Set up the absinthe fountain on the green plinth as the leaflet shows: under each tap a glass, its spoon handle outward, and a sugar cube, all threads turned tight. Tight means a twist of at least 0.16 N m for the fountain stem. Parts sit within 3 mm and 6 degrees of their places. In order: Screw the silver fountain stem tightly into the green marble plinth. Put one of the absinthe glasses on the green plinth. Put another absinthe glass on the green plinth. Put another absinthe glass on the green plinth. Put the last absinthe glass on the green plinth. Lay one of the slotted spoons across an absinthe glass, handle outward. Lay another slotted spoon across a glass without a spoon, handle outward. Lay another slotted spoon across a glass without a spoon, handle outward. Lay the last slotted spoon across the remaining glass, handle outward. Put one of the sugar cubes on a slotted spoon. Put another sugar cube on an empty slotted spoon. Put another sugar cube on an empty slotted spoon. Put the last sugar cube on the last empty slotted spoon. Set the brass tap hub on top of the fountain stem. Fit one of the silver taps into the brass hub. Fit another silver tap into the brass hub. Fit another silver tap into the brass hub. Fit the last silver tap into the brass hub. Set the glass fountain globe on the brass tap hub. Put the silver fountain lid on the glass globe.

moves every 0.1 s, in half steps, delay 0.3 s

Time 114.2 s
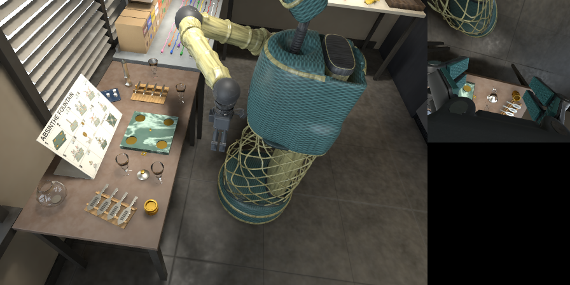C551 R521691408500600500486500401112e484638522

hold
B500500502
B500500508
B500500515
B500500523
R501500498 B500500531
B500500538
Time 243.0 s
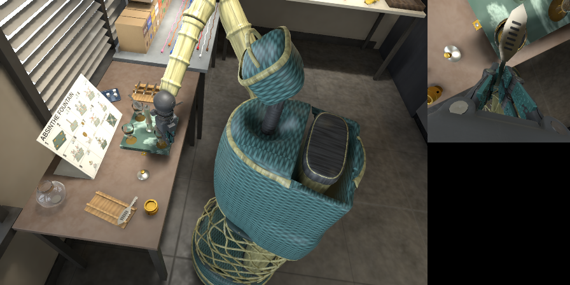C551 R466736439500600500578500563012e512599516

R498506499
R498508499
R500508500
R500508500
R500508500
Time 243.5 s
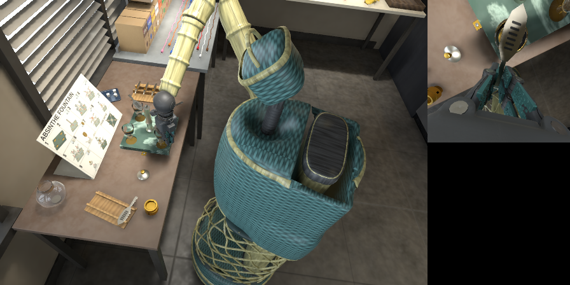C551 R465737439500600500578500563012e511599516

R500510500
R500508500
R500504500
hold
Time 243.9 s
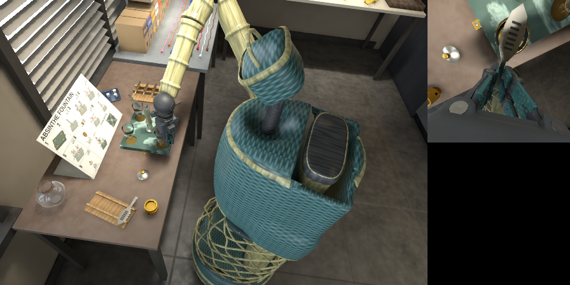C551 R465739439500600500578500563012e509600516

hold
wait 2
R500502500
hold
hold
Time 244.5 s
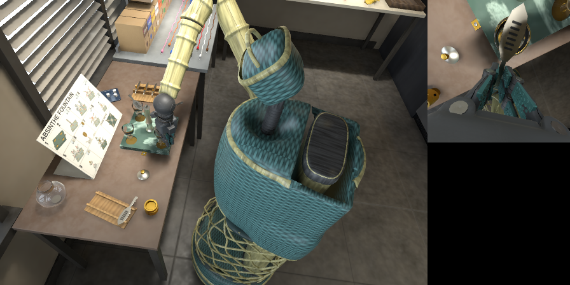C551 R465740439500600500578500563012e509600515

hold
R501500498500500500522
hold
R500500500
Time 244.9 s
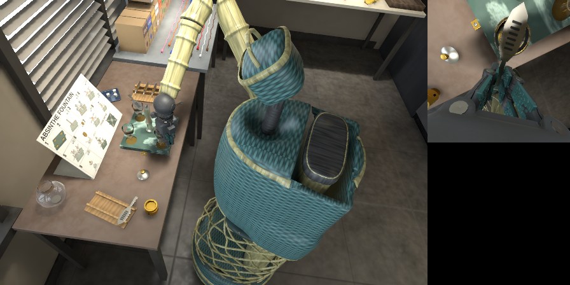C551 R465740439500600500578500563012e509600515

hold
hold
hold
R499476497500498500500
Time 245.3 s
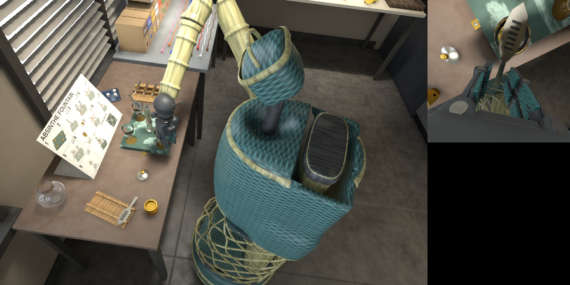C551 R465740439500600500578500563034e509600515

R496456489500492500500
R483456462500468500500
R468474435500442500500
R461504418500426500500
R459526412500420500500
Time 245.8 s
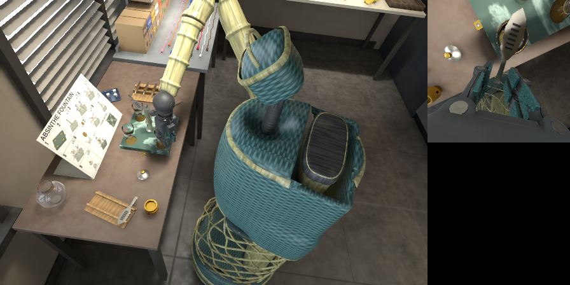C551 R464733436500600500570500571034e511599515

R459536412500420500500
R459538412500420500500
R459538412500420500500
R459538412500418500500
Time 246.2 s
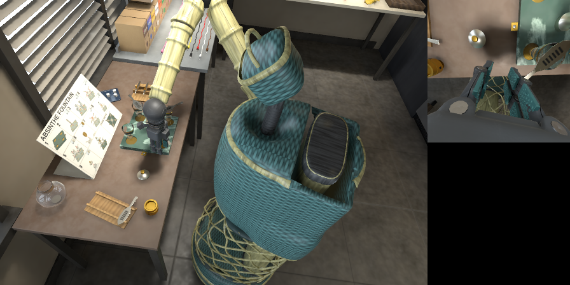C551 R456736420500600501528499596034e492606506

R459538412499418502500
R459538412497420501500
R459536412497420501500
R460536415500422500500
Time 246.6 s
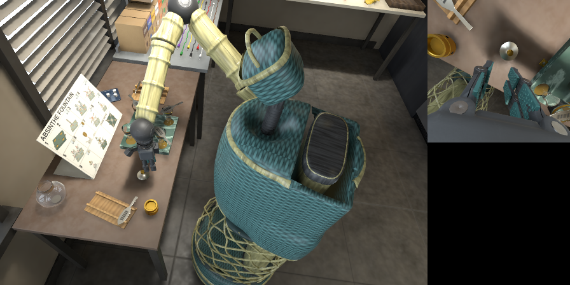C551 R447743402500600501468499595034e474618494

R466532425500432500500
R473526439499444502500
R479518458499460502500
R487512473499474502500
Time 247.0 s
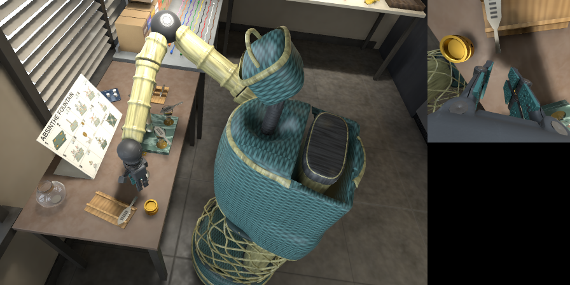C551 R438751383501600501421500561034e461632481

R494506486
hold
R499500502500500500500
hold
